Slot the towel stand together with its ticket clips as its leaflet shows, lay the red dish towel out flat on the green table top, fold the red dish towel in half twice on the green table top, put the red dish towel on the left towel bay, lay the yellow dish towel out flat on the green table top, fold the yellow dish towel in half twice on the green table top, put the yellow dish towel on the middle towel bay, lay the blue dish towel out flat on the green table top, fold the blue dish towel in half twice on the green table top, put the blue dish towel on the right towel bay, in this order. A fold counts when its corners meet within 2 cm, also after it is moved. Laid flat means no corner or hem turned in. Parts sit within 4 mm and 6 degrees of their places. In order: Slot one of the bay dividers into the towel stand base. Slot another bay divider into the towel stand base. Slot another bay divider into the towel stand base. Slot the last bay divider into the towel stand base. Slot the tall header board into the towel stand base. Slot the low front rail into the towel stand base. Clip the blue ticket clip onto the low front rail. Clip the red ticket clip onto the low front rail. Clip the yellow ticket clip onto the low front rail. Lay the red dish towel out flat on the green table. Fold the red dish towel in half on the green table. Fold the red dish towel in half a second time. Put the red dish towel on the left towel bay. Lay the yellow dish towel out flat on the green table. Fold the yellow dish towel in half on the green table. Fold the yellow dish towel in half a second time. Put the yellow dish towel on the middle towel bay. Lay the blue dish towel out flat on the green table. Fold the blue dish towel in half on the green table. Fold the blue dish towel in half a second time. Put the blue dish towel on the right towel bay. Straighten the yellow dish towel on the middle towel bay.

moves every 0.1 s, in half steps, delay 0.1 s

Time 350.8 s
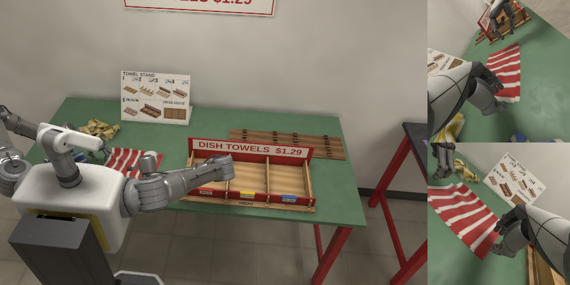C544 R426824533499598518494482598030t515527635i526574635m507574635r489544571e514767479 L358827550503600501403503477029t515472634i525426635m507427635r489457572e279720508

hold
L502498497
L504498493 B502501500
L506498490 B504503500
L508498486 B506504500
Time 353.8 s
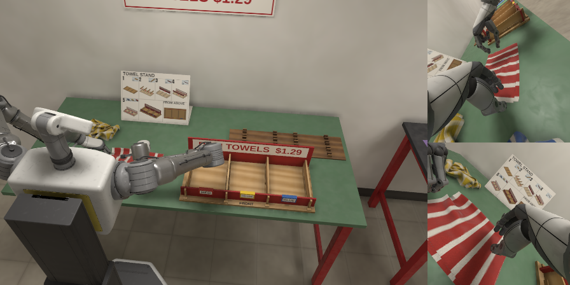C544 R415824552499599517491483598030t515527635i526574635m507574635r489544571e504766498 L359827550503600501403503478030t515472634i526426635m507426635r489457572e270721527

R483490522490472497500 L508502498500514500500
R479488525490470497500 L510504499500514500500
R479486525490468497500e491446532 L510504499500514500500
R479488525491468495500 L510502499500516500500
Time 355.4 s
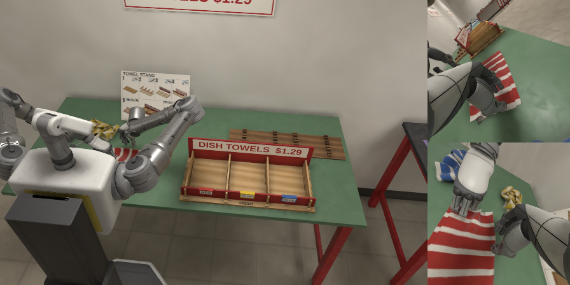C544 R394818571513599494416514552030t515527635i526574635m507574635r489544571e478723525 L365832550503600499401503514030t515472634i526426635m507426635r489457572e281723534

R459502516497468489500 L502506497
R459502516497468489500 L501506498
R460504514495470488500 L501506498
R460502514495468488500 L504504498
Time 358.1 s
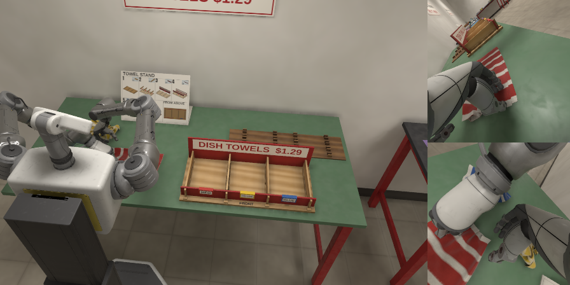C544 R364823578534594501406534498045t511505635i525570635m506562632r489542567e433730532 L365839550503600500401503514029t515472634i526426635m507426635r489457572e282729535

Rt498487497m500489493
Rt498487497m501489492
Rt499491497m501490492
Rm501490491
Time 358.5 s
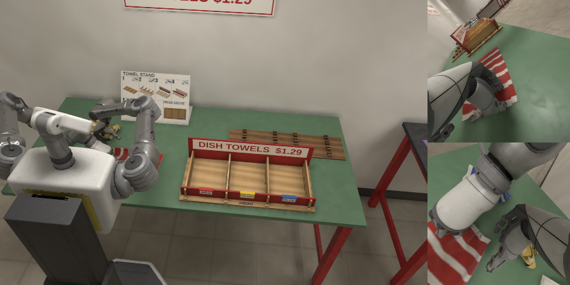C544 R364823578534594501406534498053t509490633i525570635m505549624r489540564e433730532 L365839550503600500401503514029t515472634i526426635m507426635r489457572e282729535

Rm502491491
Rm500492491
Rm500492490
Rm499493490
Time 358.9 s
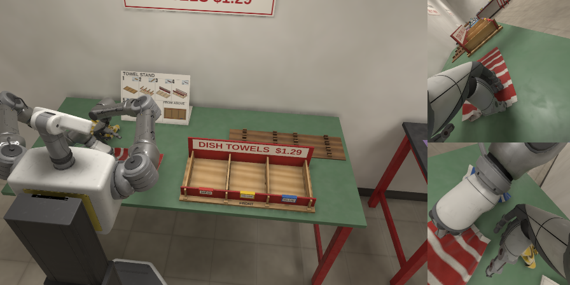C544 R364823578534594501406534498052t508485631i525570635m507537613r489540564e433730532 L365839550503600500401503514030t515472634i526426635m507426635r489457572e282729535

R502508497m499494490
R503522495m500496492
R503538495m500498493 Lt500502500
R503548495497500501500m500500495
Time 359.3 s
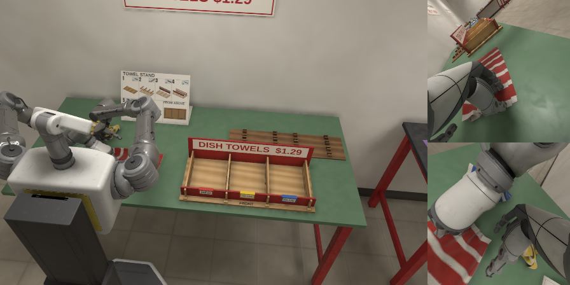C544 R364825578534594501406534498048t508485631i525570635m506529600r489540564e433732532 L365839550503600500401503514030t515472634i526426635m507426635r489457572e282729535

R503544495m500500495 Lt500502501
R505534496m500501496
R505520496m500501496
R503508495m500501496
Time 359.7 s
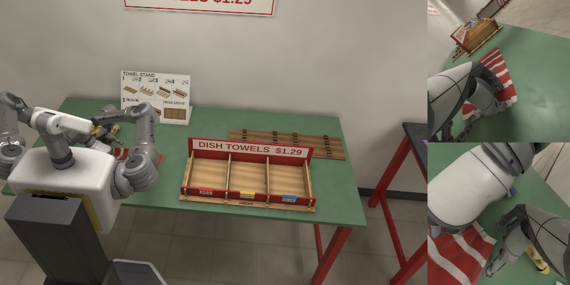C544 R365835578534594500406534497048t508485631i525570635m506529594r489540564e431740530 L365839550503600500401503514030t515472634i526426635m507426635r489457572e282729535

R502502497m500501496
Rm500501496
Rm500501496
Rm500501496 Lt500502500
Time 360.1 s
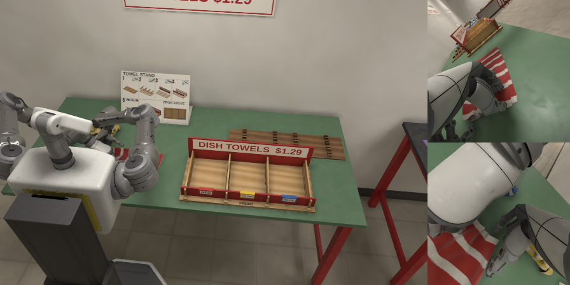C544 R365836578534594500406534497049t508485631i525570635m506530588r489540564e431741530 L365839550502600500401503514030t515472635i526426635m507426635r489457572e282729535

Rm500502496
Rm500502496
Rm500502496
R502498497m500502496
R505498496502498501500
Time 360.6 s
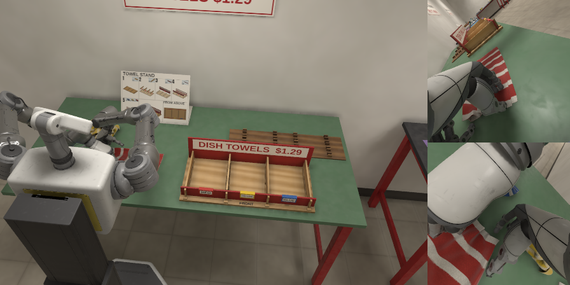C544 R365836578534594500406534497050t508485631i525570635m506533581r489540564e431741530 L365839550503600500401503514030t515473634i526426635m507426635r489457572e282729535

R507500495503498499500m500502497e497498501
R511500497m500502497
R512500495m500502497
R515498495m500502497
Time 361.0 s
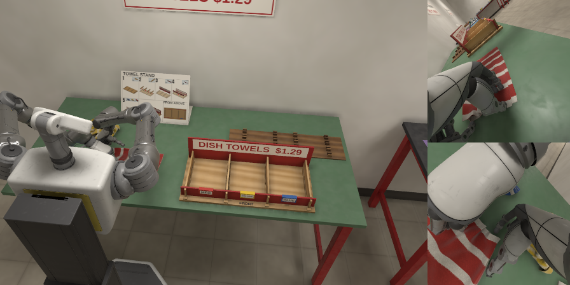C544 R366837578534594501406534497051t508485631i525570635m506536577r489540564e432740530 L365839550503600500401503514030t515473634i526426635m507426635r489457572e282729535

R516498496m500502497 Lt500501500
R517498498m500503497
R516498496m500503497
R516498496
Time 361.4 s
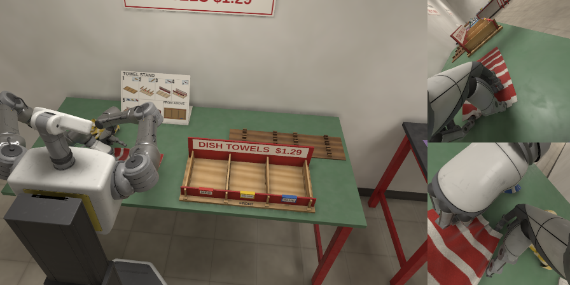C544 R369837577534594501406534497053t508485631i525570635m506539573r489540564e435739531 L365839550503600500401503514030t515473634i526426635m507426635r489457572e282729535

R515496497m500503497
R515498497
R511498497m500503497
R506498497
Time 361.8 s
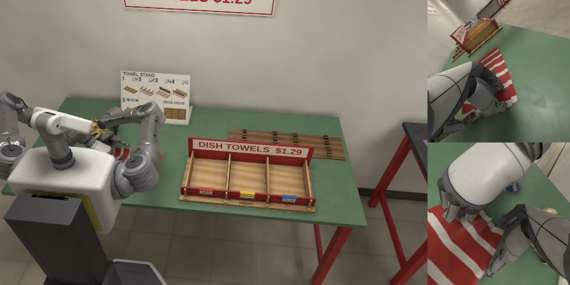C544 R372837577534594501406534497055t508485631i525570635m506542570r489540564e438738531 L365839550503600500401503514030t515473634i526426635m507426635r489457572e282729535

Rm500501499
R504498498
hold
R502498497
hold
R503498499
R502498501
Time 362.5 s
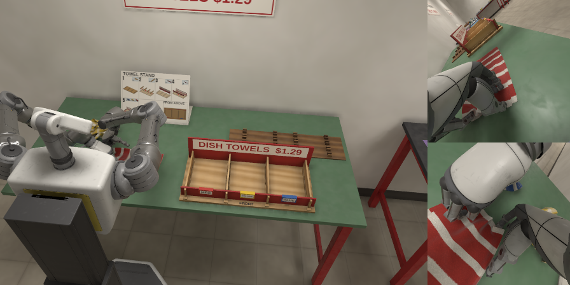C544 R373837577534594501406534497055t508485631i525570635m506543569r489540564e438738531 L365839550503600500401503514030t515473634i526426635m507426635r489457572e282729535

R502496504
R504496509
R505498512502502501500
R505498512
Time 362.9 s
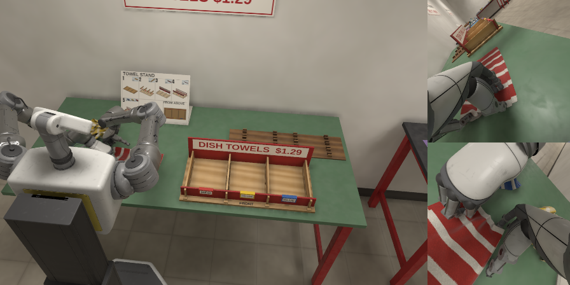C544 R373837579534594501406534497055t508485631i525570635m506543569r489540564e438739531 L365839550503600500401503514030t515473634i526426635m507426635r489457572e282729535

R506498513500500500500
R506498513
R506498513
R506496513
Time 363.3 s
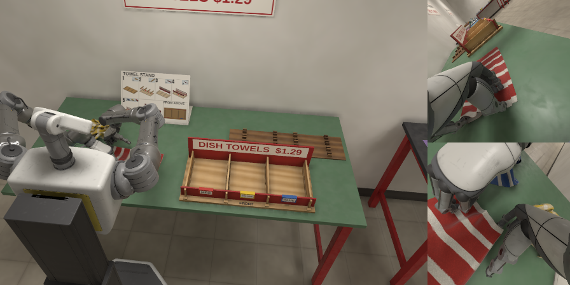C544 R374837583534594501406534497055t508485631i525570635m506543569r489540564e436741531 L365839550503600500401503514030t515473634i526426635m507426635r489457572e282729535

R508496514
R505498515
R506498513
R506498510
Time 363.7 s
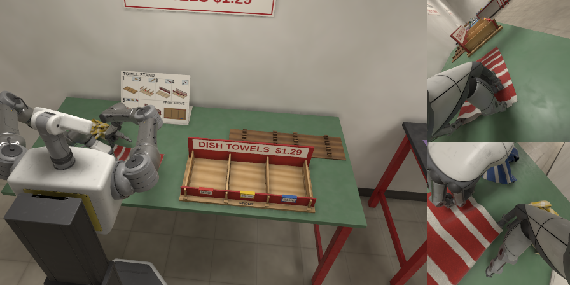C544 R375837586534594501406534497055t508485631i525570635m506543569r489540564e434743530 L365839550503600500401503514030t515473634i526426635m507426635r489457572e282729535

R505498507 Lt500501500
R502498504 Lt500501500
Re485502498 Lt500501500
R502496497 Lt500500501
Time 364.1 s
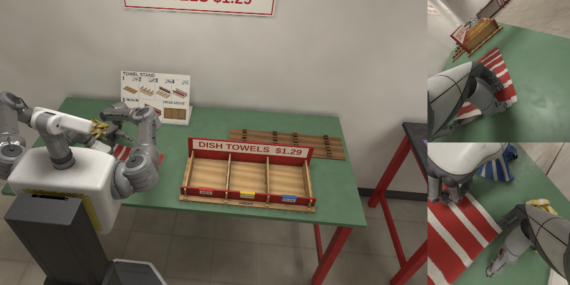C544 R375837588534594501406534497055t508485631i525570635m506543569r489540564e433744530 L365839550503600500401503514030t515473634i526426635m507426635r489457572e282729535

hold
hold
R502498497
R502500497 Lt500501499
R502504497
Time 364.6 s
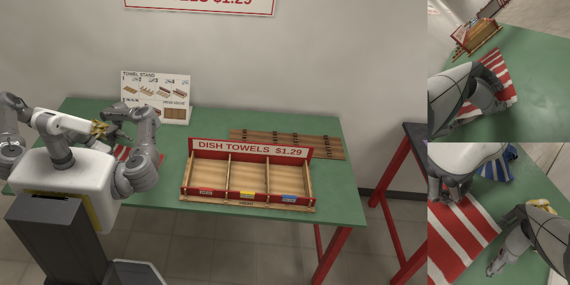C544 R375837588534594501406534497055t508485631i525570635m506543569r489540564e432743530 L365839550502600500401502514030t515472635i526426635m507426635r489457572e282729535

R502504497
R502504497
hold
Lt500495500i500502500m500502500r500500499
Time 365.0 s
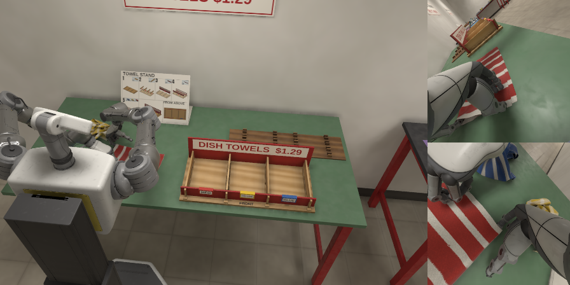C544 R375838588534594501406534497055t508485631i525569635m506543569r489540564e432744530 L365839550503600500401503514030t515473634i526426635m507426635r489457572e282729535

Lt501491498i499504499m500504499r500500497
Lt501491498i499505499
Lt500495499m500503499r500500497
Lt499500500i500501500m500501500r500500497
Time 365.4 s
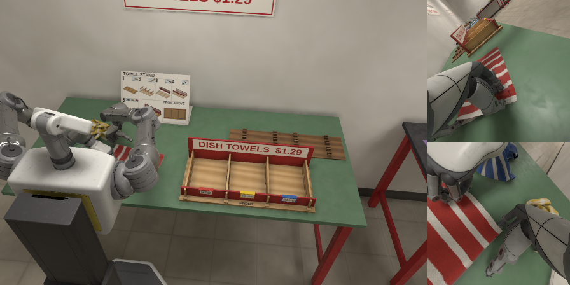C544 R375838588534594501406534497055t508485631i525569635m506543569r489540564e432744530 L365839550503600500401503514022t516467633i525428635m507429634r489457570e282729535

Lt499503502i501499501m500499501r500500497
L502498497t499504501r500499497
L501498494r500499499
L501498491t500501500i500501500m500501500r500499501
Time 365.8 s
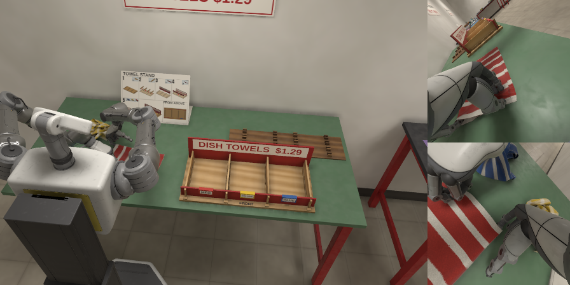C544 R375838588534594501406534497055t508485631i525569635m506543569r489540564e432744530 L365839550503600500401503514021t516467633i525430635m507430635r489456566e282729535

L501498491t500501500i500501500r500500502
L501498491502498501500r500500503
L501498491
L499498490499498502500
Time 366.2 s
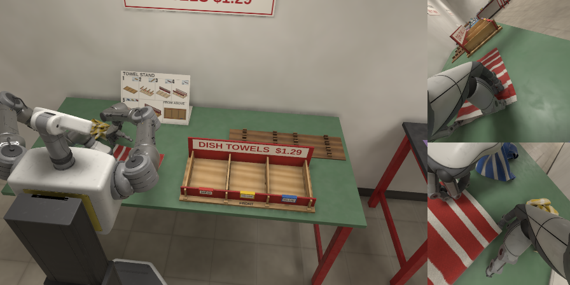C544 R375838588534594501406534497055t508485631i525569635m506543569r489540564e432744530 L365839549503600500401502513021t516468633i525430635m507430635r489456567e281729534

L500498488499498502500i500499500m500499500r500501501
L501498491500498500500r500501501
L501498494
Lr500500501
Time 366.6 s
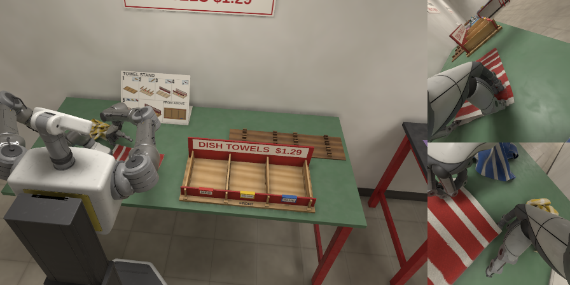C544 R375838588534594501406534497055t508485631i525569635m506543569r489540564e432744530 L365839547502600500401502512022t515468633i525430635m507430635r489456569e281728534

hold
hold
R502494497
R501490494
R501492491
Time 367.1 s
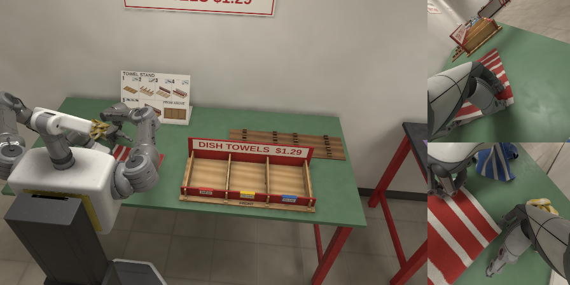C544 R375838588534594501406534497055t508485631i525569635m506543569r489540564e432744530 L365839547502600500401502512022t515468633i525430635m507430635r489456570e280728534

R501496487
R500498488500500500500
R499500490
R500502493
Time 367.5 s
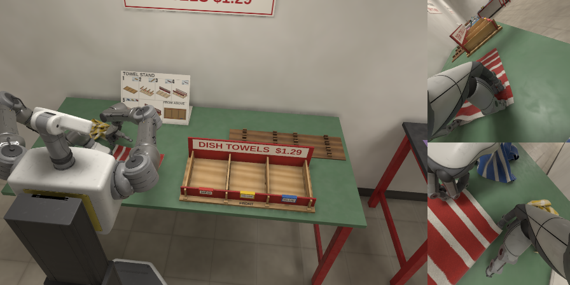C544 R375837587534594501406534497055t508485631i525570635m506543569r489540564e433743530 L365839547502600500401502512022t515468633i525430635m507430635r489456570e280728534

R501504494
R503502495
hold
hold
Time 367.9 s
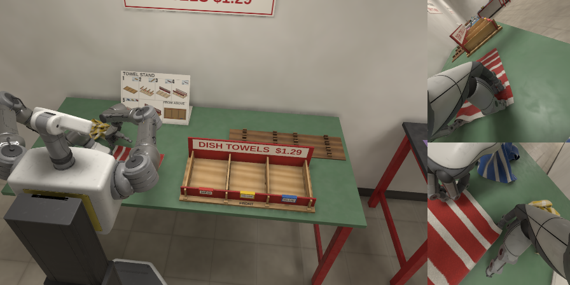C544 R375838586534594501406534497055t508485631i525568635m506543569r489540564e433743530 L365839547502600500401502512022t515468633i525430635m507430635r489456570e280728534

hold
L500498496
L500498493
L501498491500498500500
L500498488
L501498487
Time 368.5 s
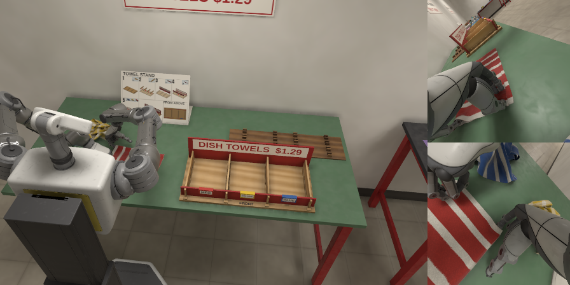C544 R375838586534594501406534497055t508485631i525568635m506543569r489540564e434743530 L365839546502600500401502512022t515469633i525430635m507430635r489456570e280728534

L500498488
L501500491
L501500491
L501498494
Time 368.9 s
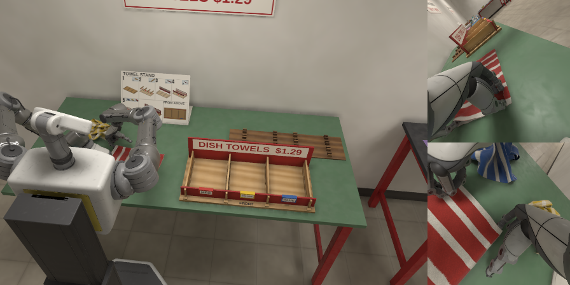C544 R375838586534594501406534497055t508485631i525568635m506543569r489540564e434743530 L364839544502600500401502511022t515468633i525430635m507430635r489456570e279729533

hold
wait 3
L504498498
hold
hold
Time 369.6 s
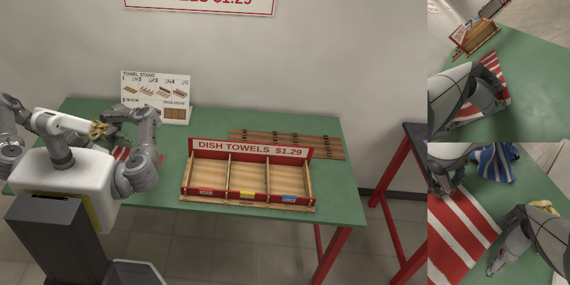C544 R375838586534594501406534497055t508485631i525568635m506543569r489540564e434743530 L364839544502600500401502511023t515469633i525430635m507430635r489456570e279729533

hold
L501494498500506500500t500501500
L502490501502512501500t499503500i500498500m500498500r500500501
L505490507502514501500t499504501i500496500m500496501
L507490516500512500500t499504501i500496500r500500501
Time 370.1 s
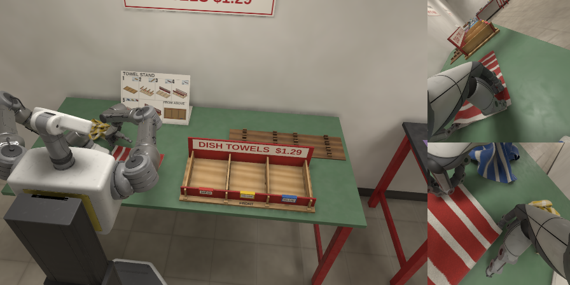C544 R375838586534594501406534497055t508485631i525568635m506543569r489540564e434743530 L364838544502600500401502515024t515469633i525429635m507429635r489456570e280727534

L506494522m500497500
L509498521t500501500
R502500497 L507504516
L503508506
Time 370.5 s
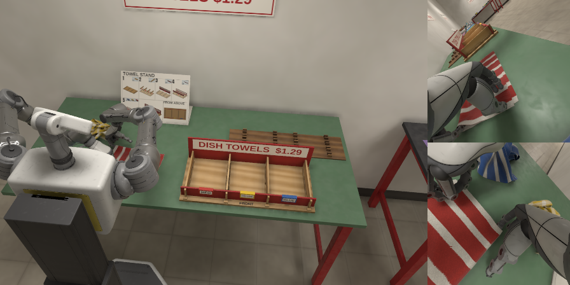C544 R375838586534594501406534497055t508485631i525568635m506543569r489540564e434743530 L366837548502600500402502521032t515473634i526425635m507425635r489456571e283726535

L502508501
L501506498
L501504498
hold
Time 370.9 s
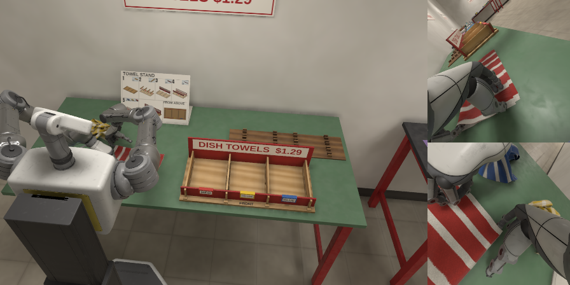C544 R375838586534594501406534497054t508485631i525568635m506543569r489540564e433744530 L366839549502600500402502520032t515473634i526425635m507425635r489456571e284728536

hold
R504496498
R503492495
R502492492
R501494491
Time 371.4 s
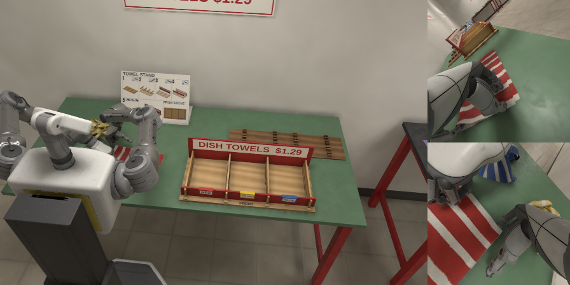C544 R375837586534594501406534497055t508485631i525569635m506543569r489540564e434743530 L366839549502600500402502520032t515473634i526425635m507425635r489456571e284728536

R500496488
R500498488 Lt500501500
R501502491
R500504496
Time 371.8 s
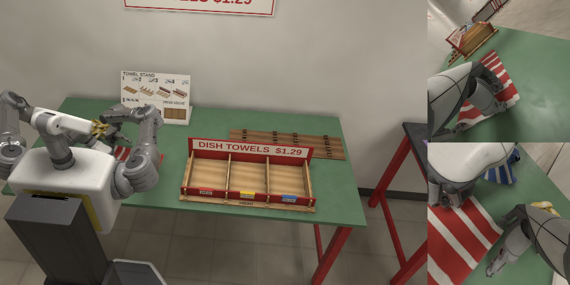C544 R375837584534594501406534497055t508485631i525570635m506543569r489540564e435742530 L366839549502600500402502520032t515473634i526425635m507425635r489456571e284728536

R500506496
R502506497
hold
hold
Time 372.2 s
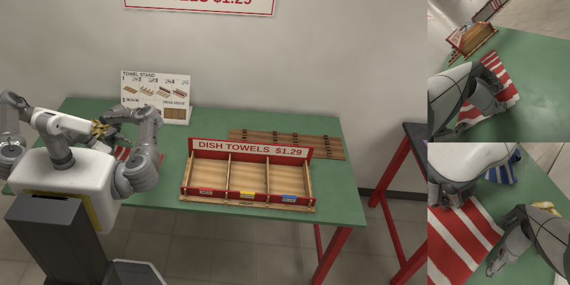C544 R374838584534594501406534497054t508485631i525567634m506543569r489540564e435743530 L366839549502600500402502520032t515473634i526425635m507425635r489456571e284728536

hold
L500500496
L500500493
L501500491
L499500490500502500500
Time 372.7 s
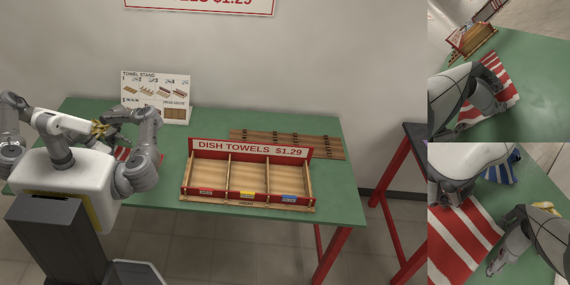C544 R374838584534594501406534497054t508485631i525567634m506543569r489540564e435743530 L366839549502600500402502520032t515474634i525425635m507425635r489456571e284728536

L498500487
L498500487
L500500488t500500501
L499502490i501499501
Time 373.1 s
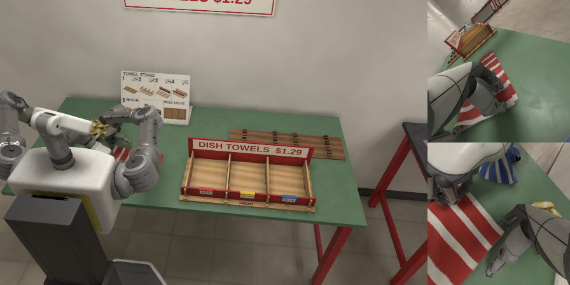C544 R374838584534594501406534497054t508485631i525567634m506543569r489540564e435743530 L365839547502600500402502521032t515474634i525425635m507425635r489456571e283728535

hold
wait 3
L501502494498500499500
L502502492t500501499
L505504491i500500499
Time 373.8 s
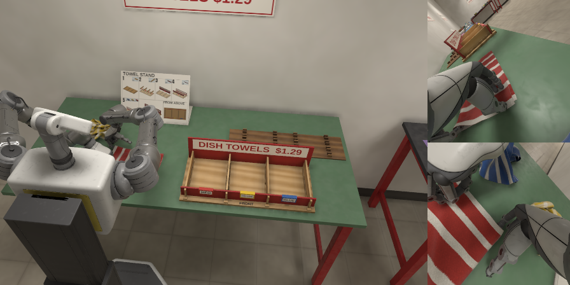C544 R374838584534594501406534497054t508485631i525567634m506543569r489540564e435743530 L365839546502600500402502521032t515473635i526425636m507425635r489456571e282728535

L506504490t500500499
L505504487497500501500
L504502489
Lt500495499i499502500m500502499r500500499
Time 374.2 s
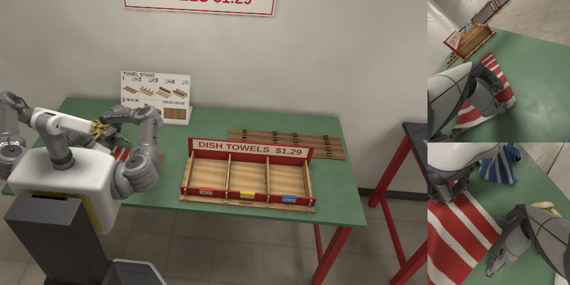C544 R374838584534594501406534497054t508485631i525567634m506543569r489540564e435743530 L366839545502600499402502521033t514475634i526426635m507425635r489456571e283728535

Lt501490499i499504500m500504499r500500497
Lt501487498i499505499m500505499
L502502497t500490498r500500497
Lt500496499i500503499m500502500r500500497
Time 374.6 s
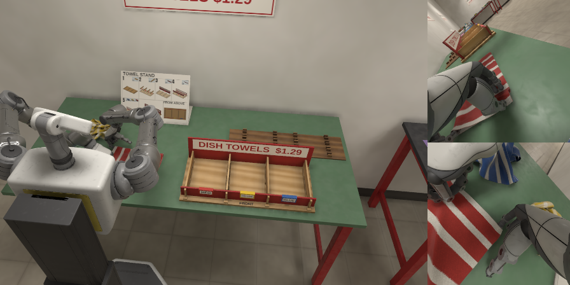C544 R374838584534594501406534497054t508485631i525567634m506543569r489540564e435743530 L366839544502600499402502522023t516468633i525429635m507428634r489456569e283728535

Lt499499500i500503500m500502500r500500497
Lt499501500i500502500m500501500r500500497
Lt499502501i500501501r500499497
Lt499503501m500499501
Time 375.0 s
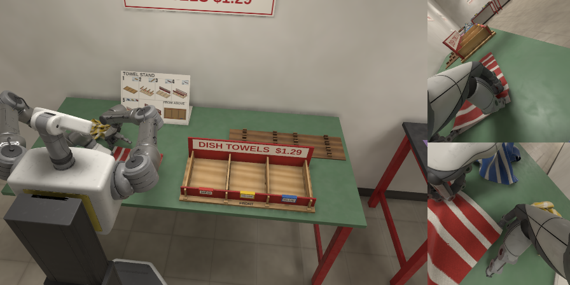C544 R374838584534594501406534497054t508485631i525567634m506543569r489540564e435743530 L366839544502600498402503521016t516464632i525431634m507431634r489456565e283729535

R504500498 Lt499503501r500499500
R503498499 Lr500500502
R502496501 Lr500500503
R501494503 Lt499503501i501500500r500501503
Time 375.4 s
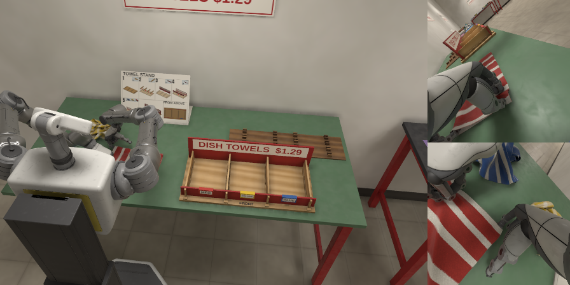C544 R375838584534594501406534497054t508485631i525568635m506543569r489540564e435743530 L366839544503600498402503521019t516466633i525432635m507430635r489455564e283729535

R499494506 Lr500501503
R493496508
R485496505 Lr500500502
R480496507 Lr500500502
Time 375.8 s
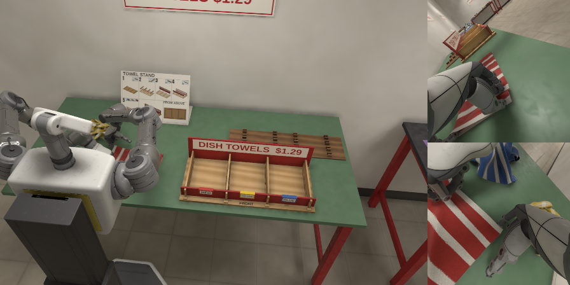C544 R374837586534594501406534497056t508485631i525570635m506543569r489540564e433744530 L366839544502600499402503521020t516467633i526431635m507430635r489456568e283728535

R477496508
R476490505
R479472504e467488497
R485454503
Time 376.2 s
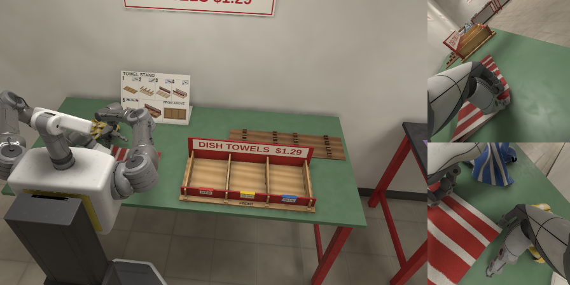C544 R368837587534594501406534497056t508485631i526571635m506543569r489540564e426746529 L366839544502600499402503522021t516468634i526432635m507430635r489456570e283728535

R492442502
R499446502
R502464501i499498500 Lr500500501
Lt500499500
